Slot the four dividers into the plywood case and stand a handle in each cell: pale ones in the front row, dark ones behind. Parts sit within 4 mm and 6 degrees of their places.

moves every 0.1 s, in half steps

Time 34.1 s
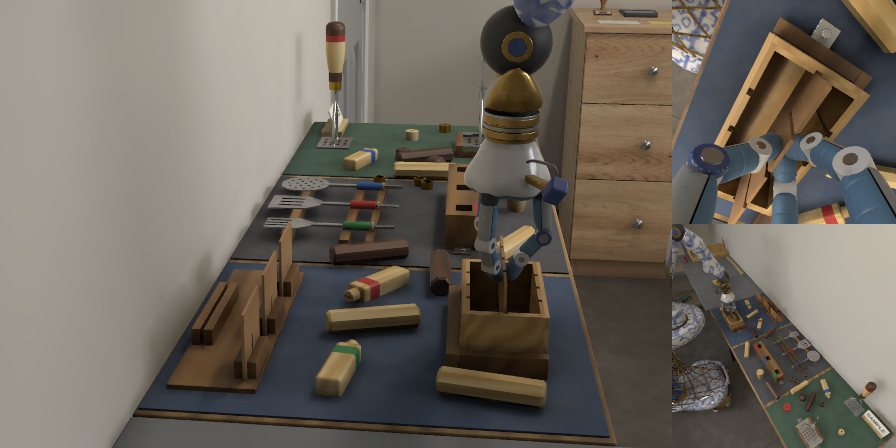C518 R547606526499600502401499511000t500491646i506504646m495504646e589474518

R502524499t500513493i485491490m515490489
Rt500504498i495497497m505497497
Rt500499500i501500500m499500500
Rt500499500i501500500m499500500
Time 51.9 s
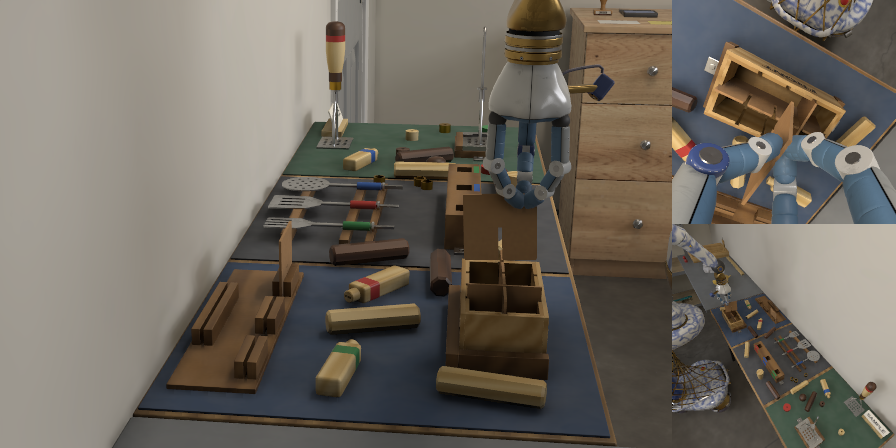C518 R553585529499600500485500401000t500491646i506504645m495504645e610465524

R514514498501490497500
R504506500
hold
hold
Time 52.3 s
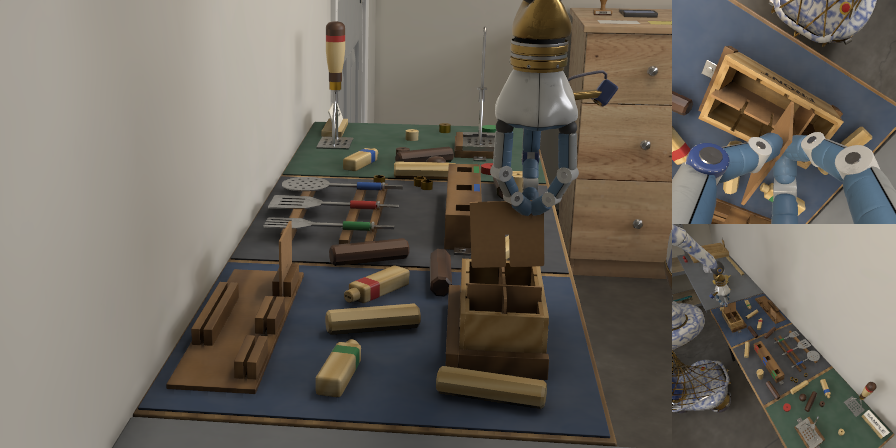C518 R554587529500600500488500401000t500491646i506504645m495504645e610465525

R500504500505500506500
R502510499510498513500
R502510499510498511500
R501508502
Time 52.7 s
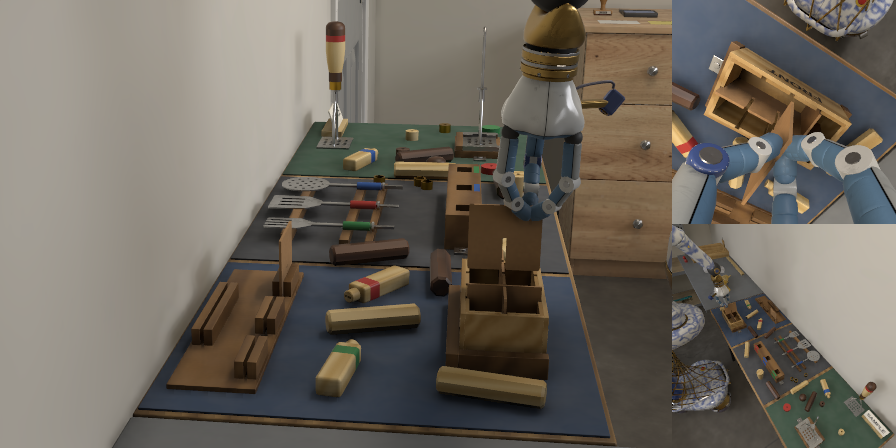C518 R554588529494600506489505401000t500491646i506504645m495504645e611464523

R499512503m516486487
R500516500
R502516499
R500514500
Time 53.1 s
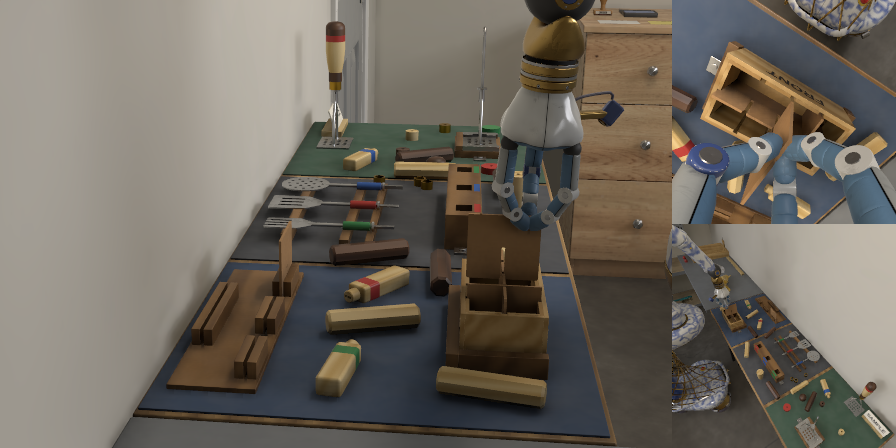C518 R554592529494600506489505401000t500491646i506504645m495504645e609465524

R500510500
hold
hold
hold
R502502499
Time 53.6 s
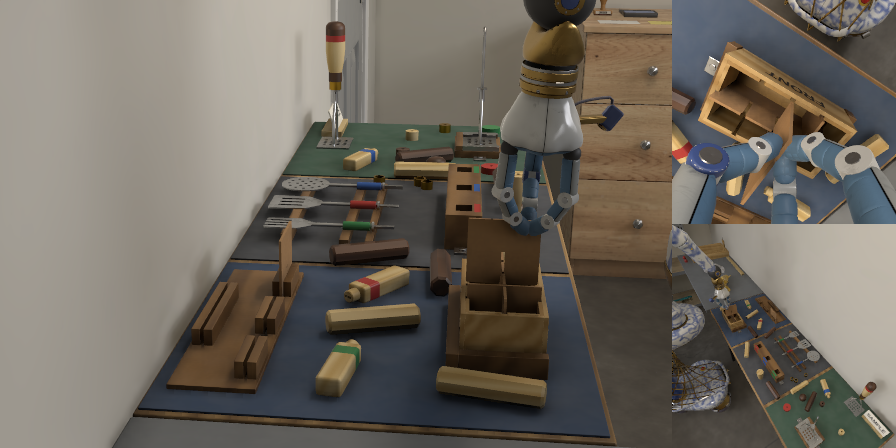C518 R554593529494600506489505401000t500491646i506504645m495504645e607466524

R502504499500498500500
R502510499
R500516500
R500522500
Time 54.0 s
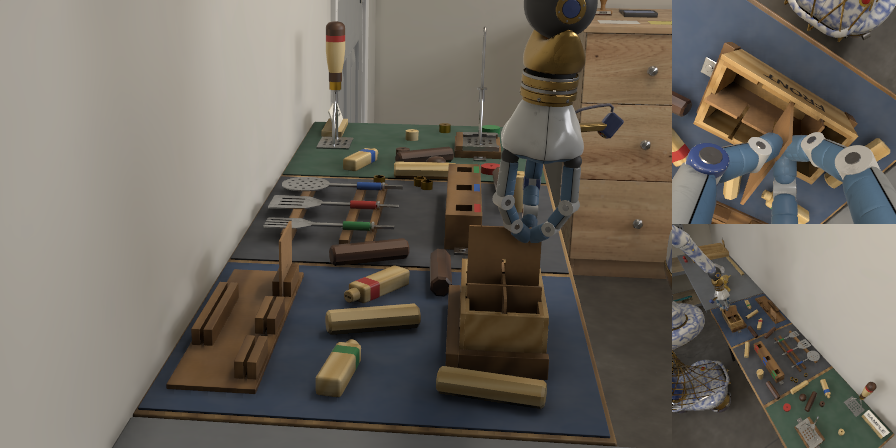C518 R554595528494600506490505401000t500491646i506504645m495504645e606466524

R500526500
R500526500
R501528502
R501536502
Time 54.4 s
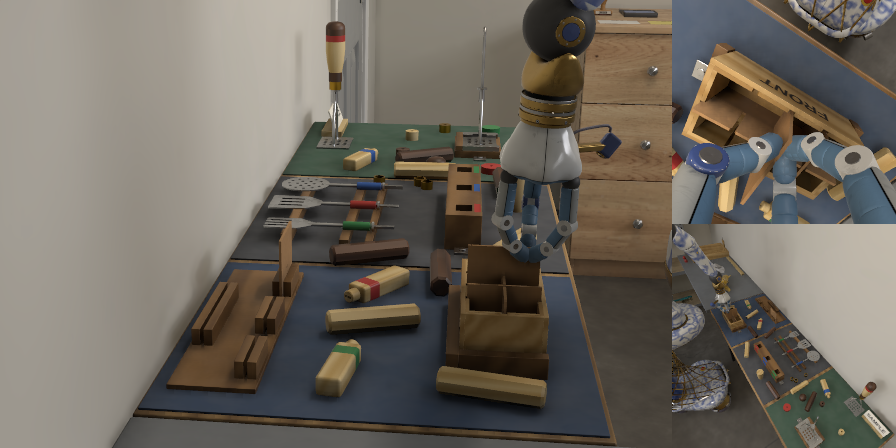C518 R555601529494600505490505401000t500491646i506504645m495504645e600468525

R500544500
R500538500
R500524500t501513493i486491491m512490491
Rt500505498i495497497m504496497
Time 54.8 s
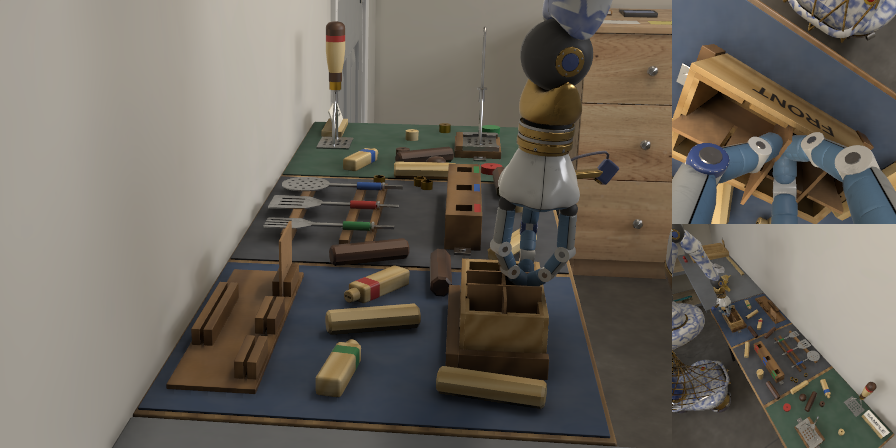C518 R554608528494600505490505401000t500490646i506504645m495504646e593472525

R500502500t500499500i501500500m499500500
Rt500499500i501501500m499500500
Rt500499500i502501500m499501500
Rt500499499m499501499
hold
